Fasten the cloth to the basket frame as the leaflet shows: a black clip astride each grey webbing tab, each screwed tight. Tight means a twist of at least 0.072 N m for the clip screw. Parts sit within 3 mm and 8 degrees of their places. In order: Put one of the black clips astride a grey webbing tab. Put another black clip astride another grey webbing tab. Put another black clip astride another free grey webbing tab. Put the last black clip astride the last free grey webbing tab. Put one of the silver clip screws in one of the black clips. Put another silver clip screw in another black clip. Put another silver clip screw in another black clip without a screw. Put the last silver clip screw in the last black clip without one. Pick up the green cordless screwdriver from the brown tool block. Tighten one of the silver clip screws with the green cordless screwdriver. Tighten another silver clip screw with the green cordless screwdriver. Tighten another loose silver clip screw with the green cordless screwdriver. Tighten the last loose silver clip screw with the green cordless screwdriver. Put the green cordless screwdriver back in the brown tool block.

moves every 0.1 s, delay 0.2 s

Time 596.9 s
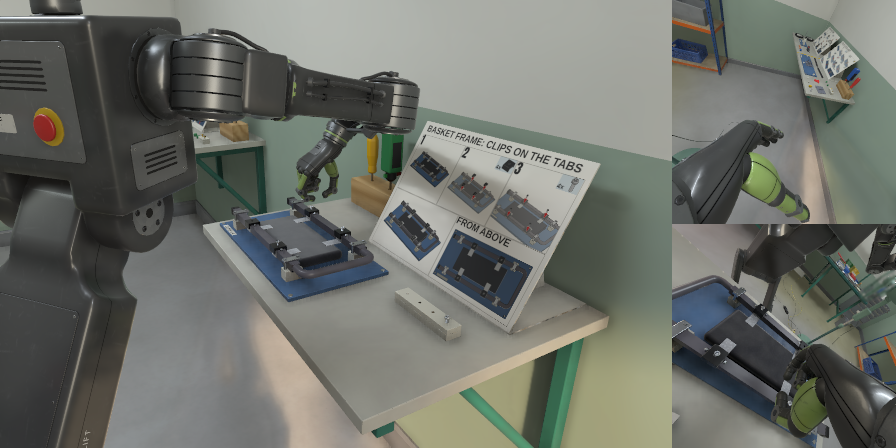C522 R491594518504599509413508452008t518531606i518564608m506544574r490540566l479539559e525532458 L324524545567565536564474427096t515512623i521394624m504394625r487393622l472396602e284543462

R523502453506500495500
R523503453504500495500
R523503453503500495500
R524504453501501495500
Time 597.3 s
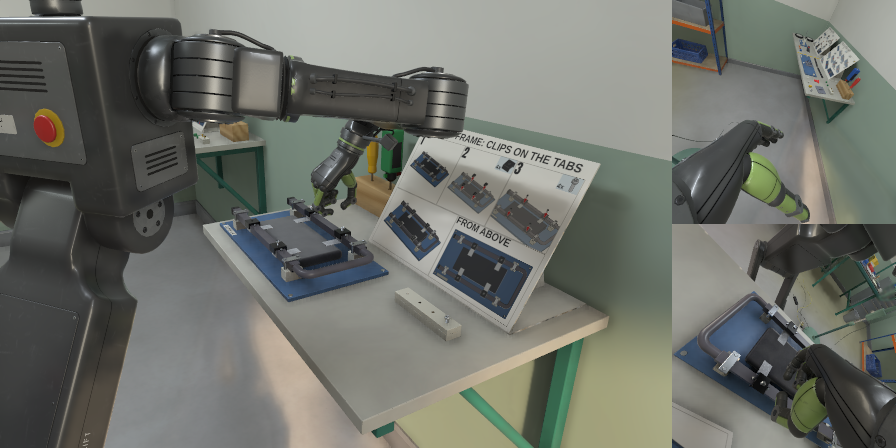C522 R501595498511597522414520454008t518531606i518564608m506544574r490540566l479539559e537528434 L324524545567565536564474427096t515512623i521394624m504394625r487393622l472396602e284543462

R524503454499501495500
R524504454497501496500
R524504454495501497500
R524504454493500499500
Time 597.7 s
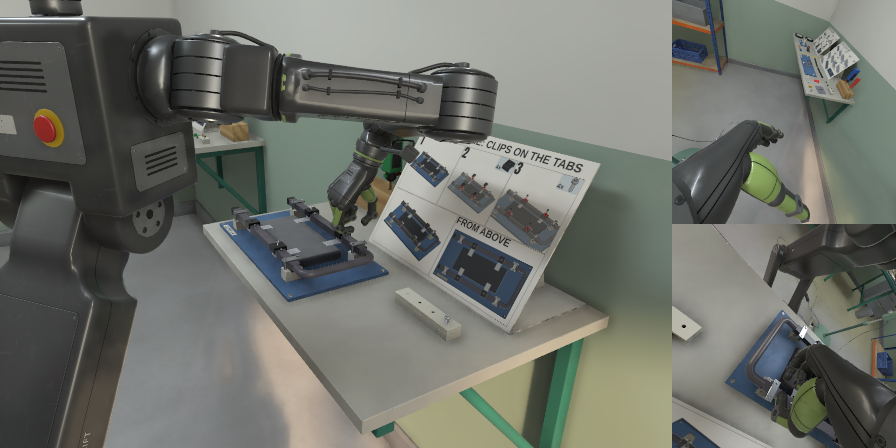C522 R512596478519595524415528455008t518531606i518564608m506544574r490540566l479539559e540525412 L324524545567565536564474427096t515512623i521394624m504394625r487393622l472396602e284543462

R525504455492500501500
R525504456492501503500
R525504456492501504500
R525504455492500506500
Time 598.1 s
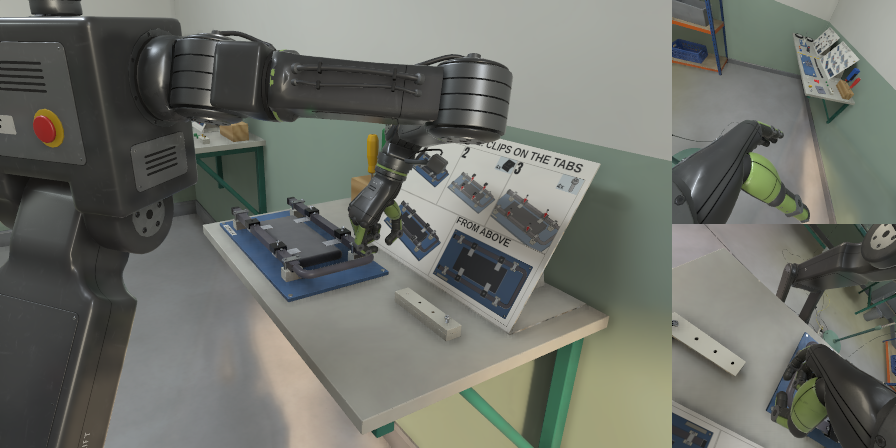C522 R522598458521597516415526454008t518531606i518564608m506544574r490540566l479539559e538521397 L324524545567565536564474427096t515512623i521394624m504394625r487393622l472396602e284543462

R526505455493500507500
R526505456494500508500
R524507458495500508500
R522508461497500507500
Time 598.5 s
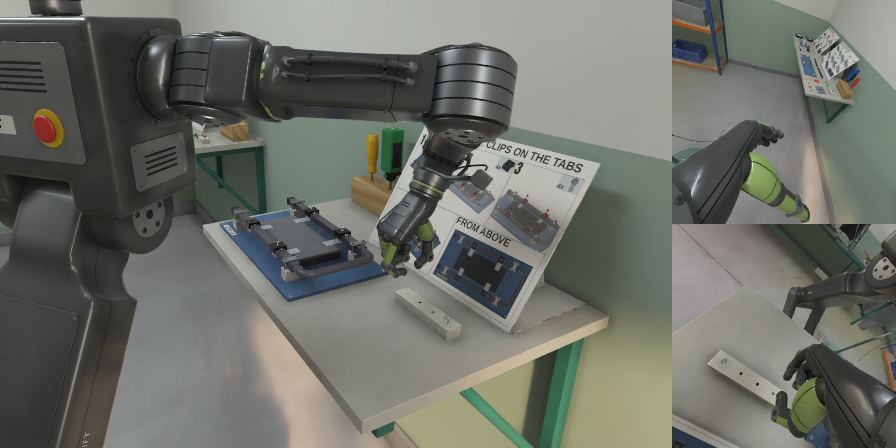C522 R533600439513599505413513452008t518531606i518564608m506544574r490540566l479539559e535518387 L324524545567565536564474427096t515512623i521394624m504394625r487393622l472396602e284543462

R517510470498500505500
R511511481499500503500
R505507492
R501502498
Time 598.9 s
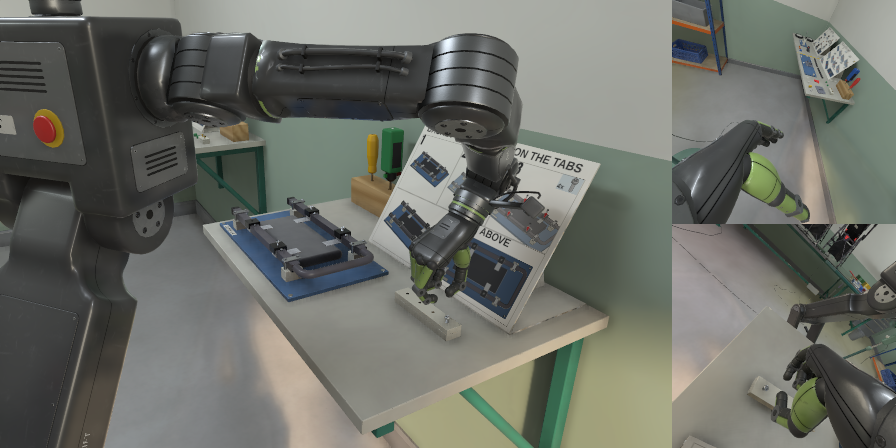C522 R541604422502600500412502452008t518531606i518564608m506544574r490540566l479539559e534516383 L324524545567565536564474427096t515512623i521394624m504394625r487393622l472396602e284543462

hold
hold
hold
hold
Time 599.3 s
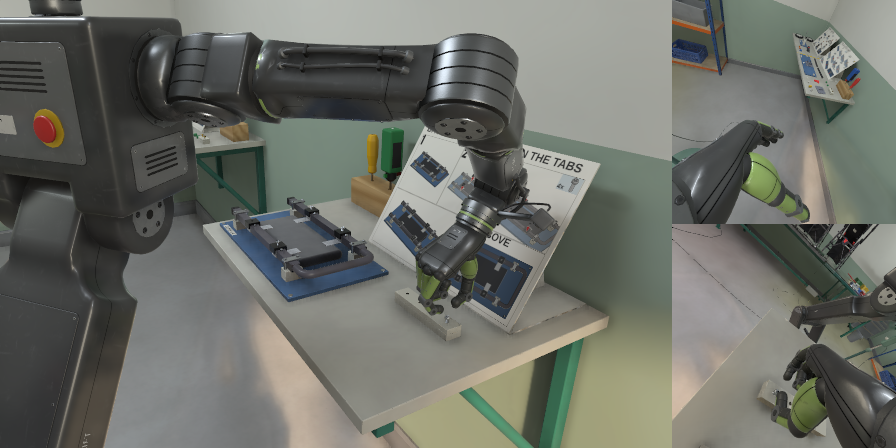C522 R543606420501600500412501452008t518531606i518564608m506544574r490540566l479539559e534516383 L324524545567565536564474427096t515512623i521394624m504394625r487393622l472396602e284543462

R500500502
hold
hold
R500499501
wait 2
R499502501499500501500
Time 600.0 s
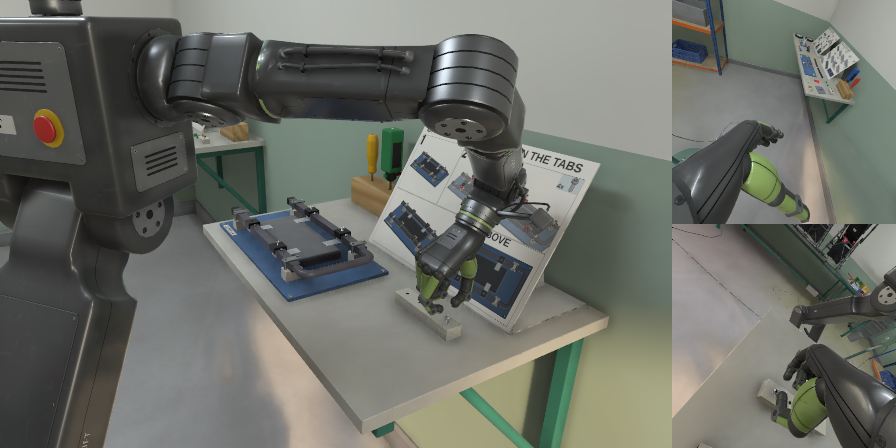C522 R543606420501600500412501452008t518531606i518564608m506544574r490540566l479539559e534516383 L324524545567565536564474427096t515512623i521394624m504394625r487393622l472396602e284543462

R498506502
R499508502
R500508501
R500507500
R500506500
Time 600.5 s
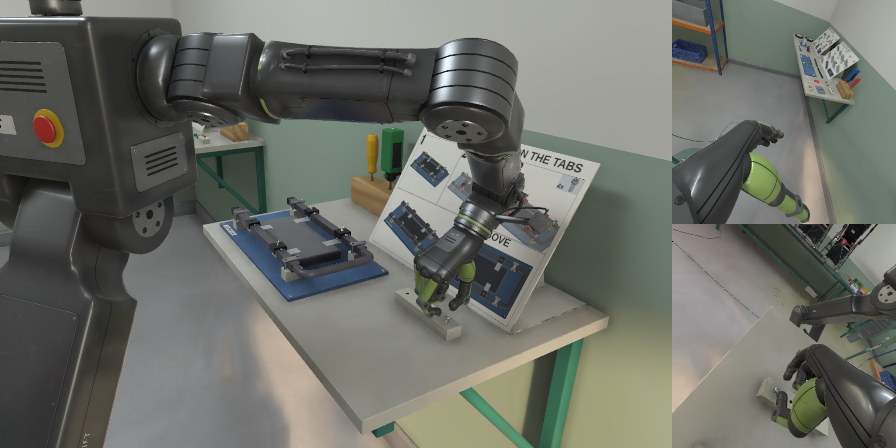C522 R542608421500600499412500452008t518531606i518564608m506544574r490540566l479539559e535517385 L324524545567565536564474427096t515512623i521394624m504394625r487393622l472396602e284543462

hold
hold
hold
Rt500505500i501494500
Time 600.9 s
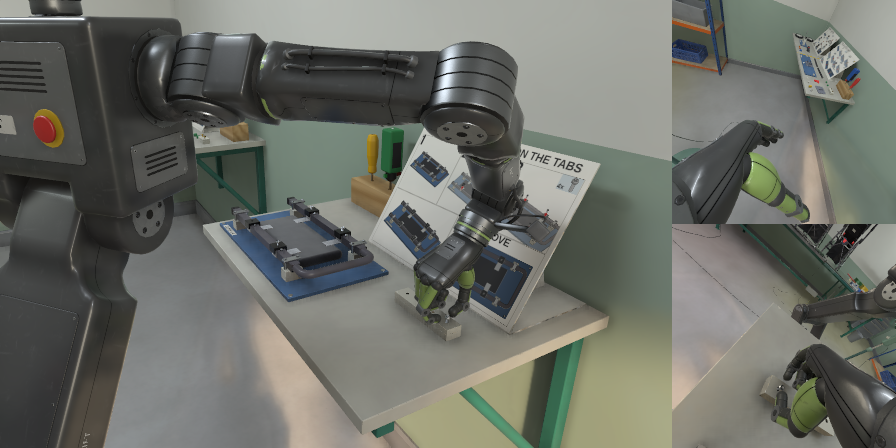C522 R542611421500600499412500452008t518531606i518564608m506544574r490540566l479539559e535518386 L324524545567565536564474427096t515512623i521394624m504394625r487393622l472396602e284543462

hold
Ri500494499
Ri500494499
Rt500501500i500495500
Rt500497500i501495500
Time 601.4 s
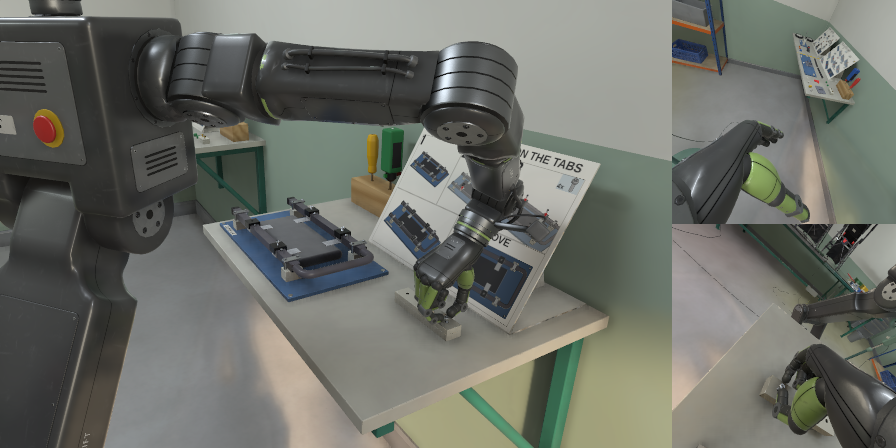C522 R542611421500600499412500452001t518535606i519558608m506544574r490540566l479539559e535518386 L324524545567565536564474427096t515512623i521394624m504394625r487393622l472396602e284543462

Rt500499499i500499499r500500499
Rt500503498i500498498m500500497r500500497l500500498
Ri500500498
Rt500505499i500498499m500500497r500500497l501500497
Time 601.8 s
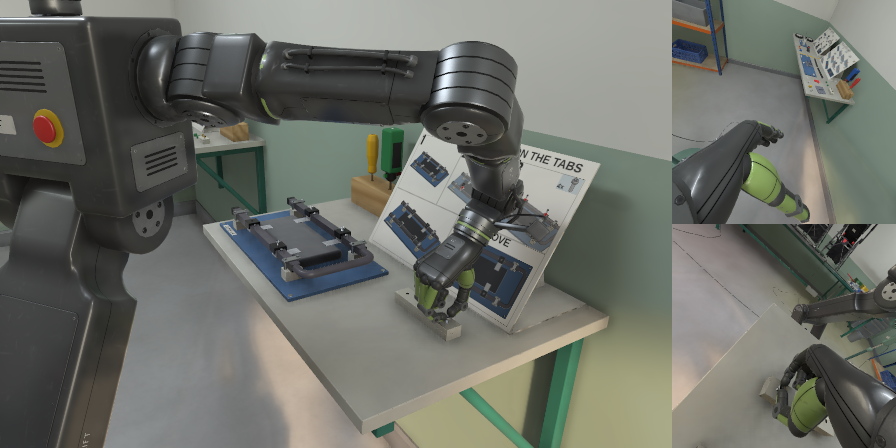C522 R542611421500600499412500452000t518533606i519554608m506544574r490540566l479539559e535518386 L324524545567565536564474427096t515512623i521394624m504394625r487393622l472396602e284543462

Rm500500497r500500497
Rt500501500i500498500m500500499r500500499l500500499
Rt500499500i500499500m500500501r500500502l499500501
Rt500497501i500502500m500500502r500500502
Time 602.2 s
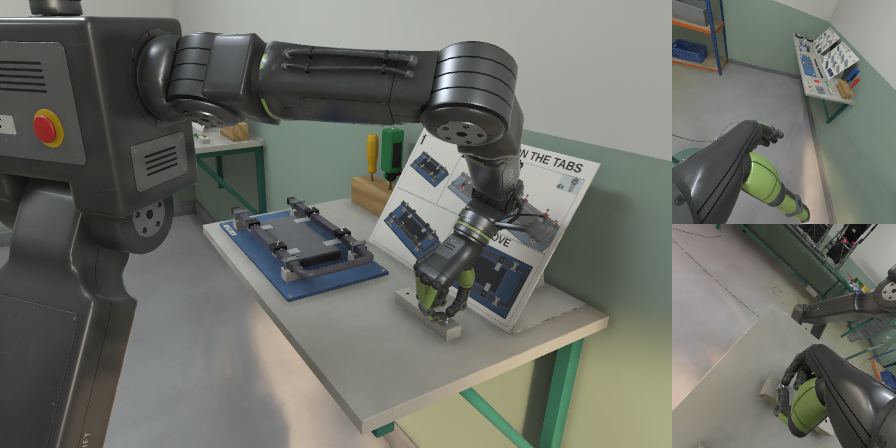C522 R542611421500600499412500452000t517536606i519554607m506544570r490540562l479539556e535518386 L324524545567565536564474427096t515512623i521394624m504394625r487393622l472396602e284543462

Rt500495501i499505500
Rt500493501i499509500m500500502r500500501l501500501
Rt500497499l501500502
Rt500499499m500500502r500500502
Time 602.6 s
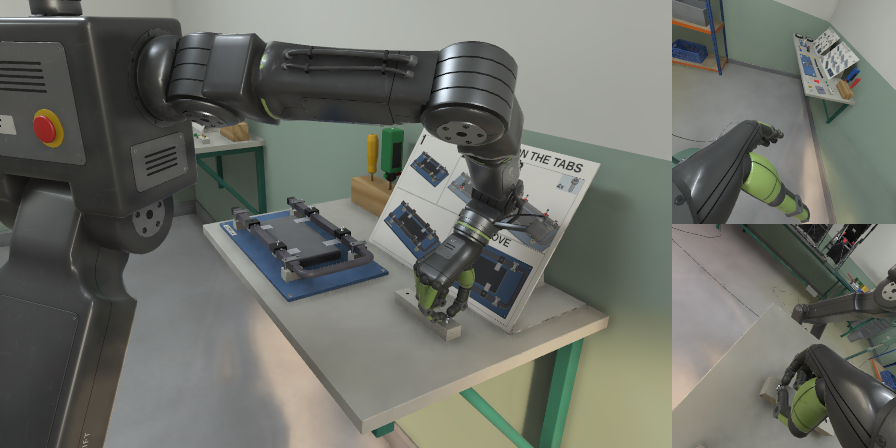C522 R542611421500600499412500452002t517533607i519556607m507544571r491540564l478539557e535518386 L324524545567565536564474427096t515512623i521394624m504394625r487393622l472396602e284543462

Rt500501500
hold
hold
hold
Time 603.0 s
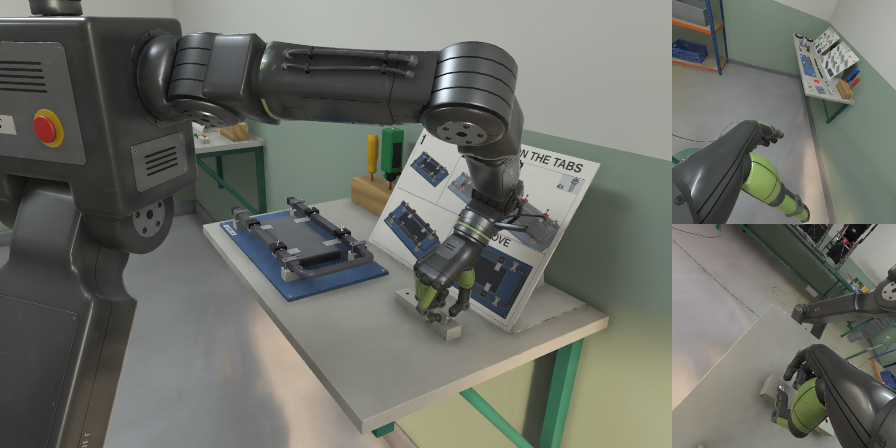C522 R542611421500600499412500452008t517530606i518563607m507544574r491540566l479539559e535518386 L324524545567565536564474427096t515512623i521394624m504394625r487393622l472396602e284543462

Rm500500501
hold
hold
R500500499
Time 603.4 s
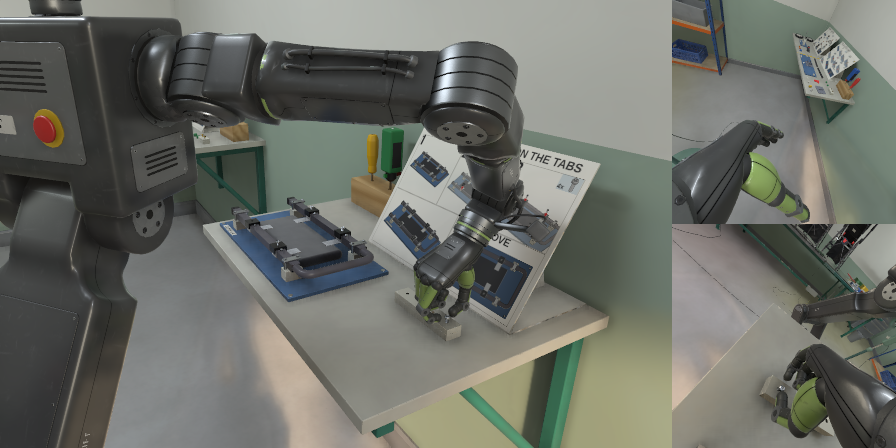C522 R542611421500600499412500452008t517530607i518563607m507544574r491540566l479539559e535518386 L324524545567565536564474427096t515512623i521394624m504394625r487393622l472396602e284543462

hold
R501499499
hold
R500499500
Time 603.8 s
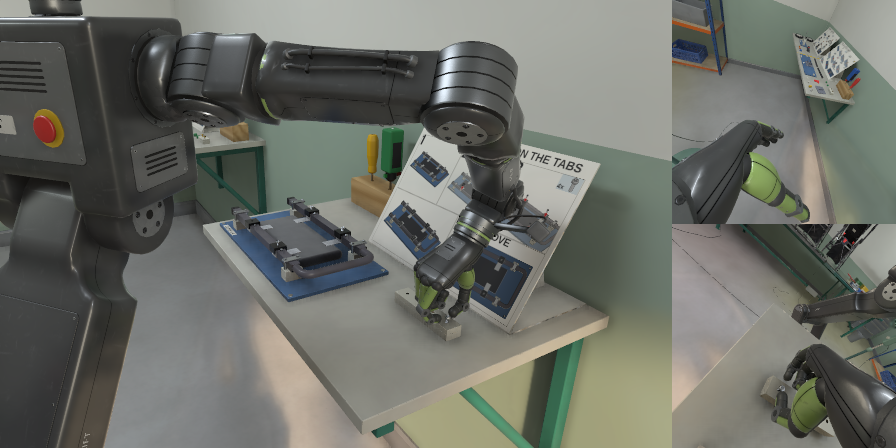C522 R542611421500600499412500452008t517530607i518563607m507544574r491540566l479539559e535518386 L324524545567565536564474427096t515512623i521394624m504394625r487393622l472396602e284543462

hold
Rt500505500i500496501
hold
Ri500495500
Rt500502500i501494500
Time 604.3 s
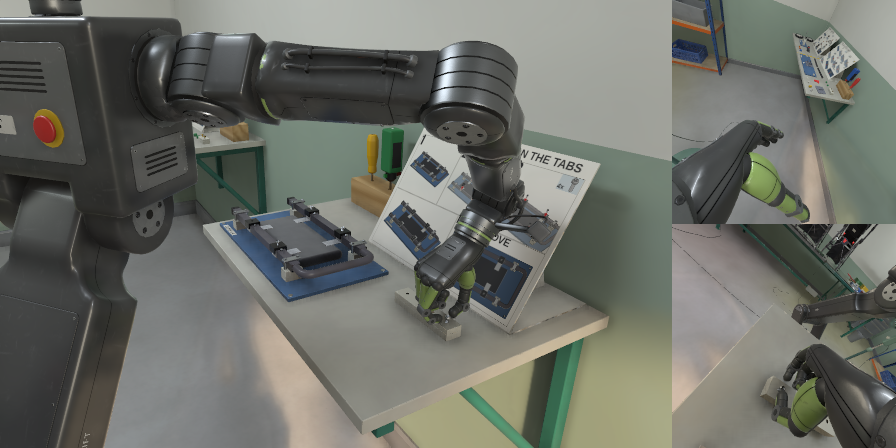C522 R542611420500600499412500452003t517534607i518561608m507544574r491540566l479539559e535518386 L324524545567565536564474427096t515512623i521394624m504394625r487393622l472396602e284543462

Ri501494500
Rt500501500i501495500
Rt500498499i500499499
Rt500501498i500498498m500500498r499500498l500500499
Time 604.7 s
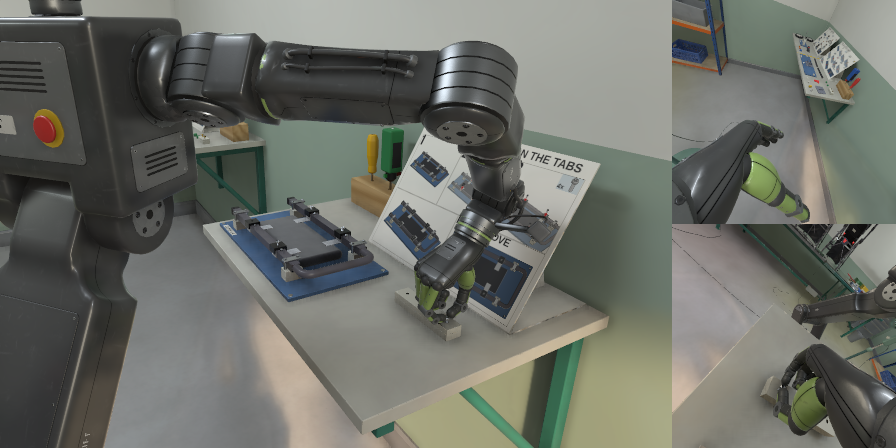C522 R542611420500600499412500452000t517535607i519555609m507544574r491540566l479539559e535518386 L324524545567565536564474427096t515512623i521394624m504394625r487393622l472396602e284543462

Rt501503498i500497498m500500497r500500497l500500497
Rt501504498m500500497r500500497
Rt501504499i501497499m500500497r500500497l501500497
Rm500500497r500500497
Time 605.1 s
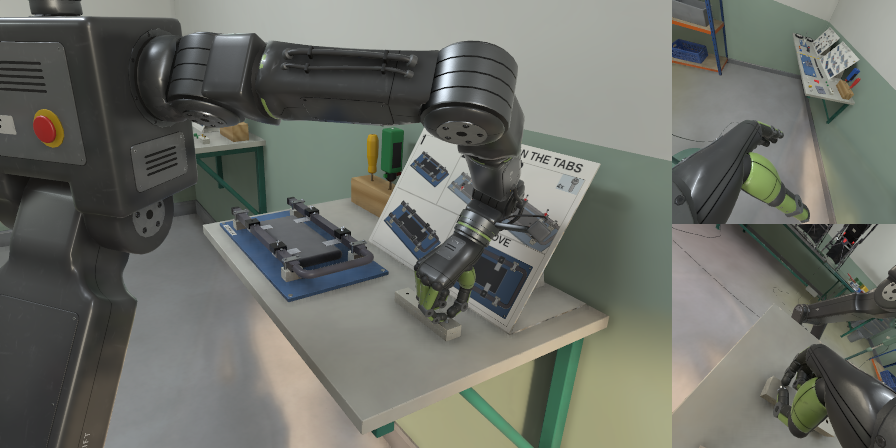C522 R542611420500600499412500452000t517535606i519554608m507544572r490540564l479539557e535518386 L324524545567565536564474427096t515512623i521394624m504394625r487393622l472396602e284543462

Rm500500497r500500497l501501498
R500499500i500496498m500500497l500501498
R500496500
R500491501m500500497r500501498l500501498
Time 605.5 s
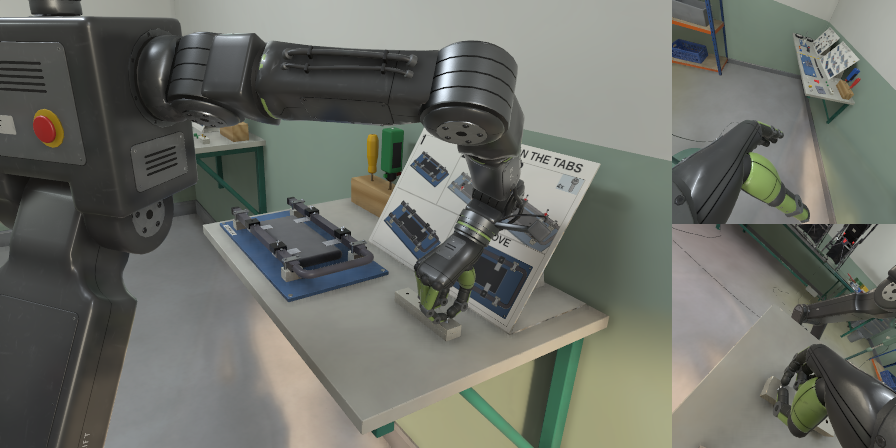C522 R542611420500600499412500452000t518535606i519554608m507544568r491540560l479540554e535518386 L324524545567565536564474427096t515512623i521394624m504394625r487393622l472396602e284543462

R498483503
R493478507
R482478518m500501499r499501499
R471482529
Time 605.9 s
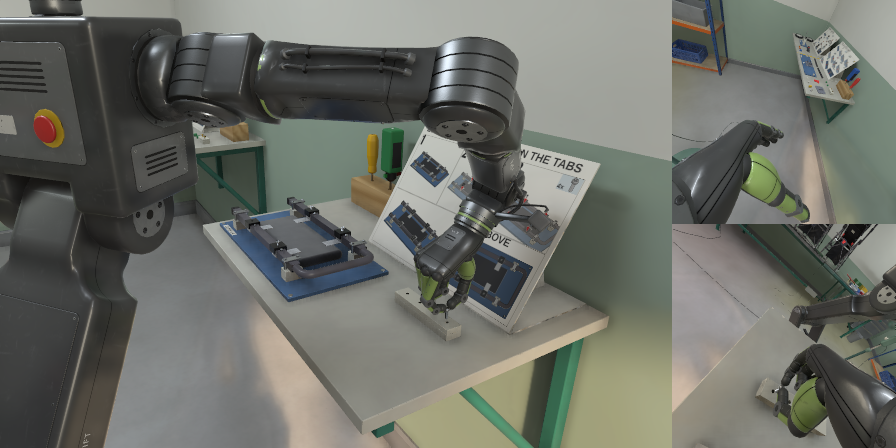C522 R541604422500600499412500452000t518535606i519554608m507544565r491541558l479541552e534516384 L324524545567565536564474427096t515512623i521394624m504394625r487393622l472396602e284543462

R465487536
R464491538
R464494538
R463496538
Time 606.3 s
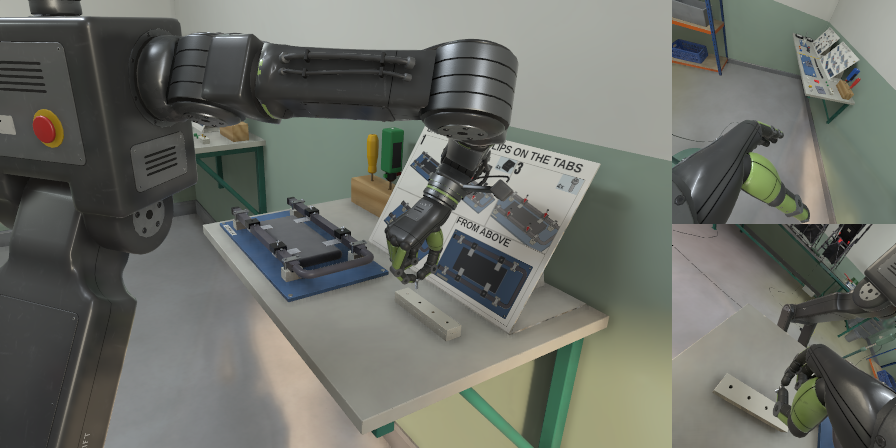C522 R527599436500600499413500452000t518535606i519554608m507545564r490541558l479541552e536518388 L324524545567565536564474427096t515512623i521394624m504394625r487393622l472396602e284543462

R463496538e508510530
R463496538e507508533
R463497538e506507536
R463498537e504509538
